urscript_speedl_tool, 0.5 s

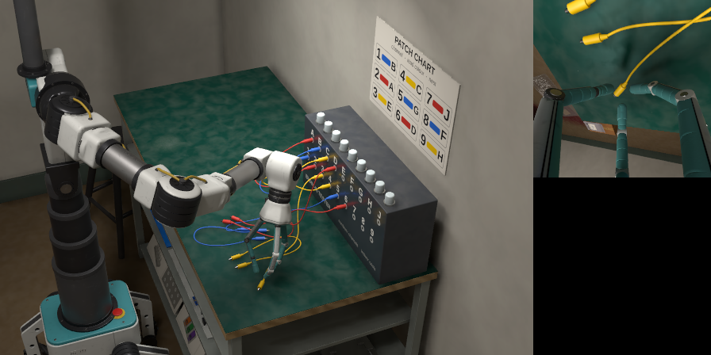R -8 1451 1552, -19 91 -37, 95 7 -31, 28, tips 0 -20 199, 17 10 199, -18 10 200. Base. Camera 1489, 0 59 81, 100 0 0

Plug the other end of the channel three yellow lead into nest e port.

speedl(in_tool([0.009, 0.005, 0.047, 0.02, 0.00, 0.05]), a=5)
rq_move(215)
set_thumb([0.000, 0.000, 0.000])
set_index([0.000, 0.000, 0.000])
set_middle([0.000, 0.000, 0.000])
set_base([0.000, 0.000, 0.000])
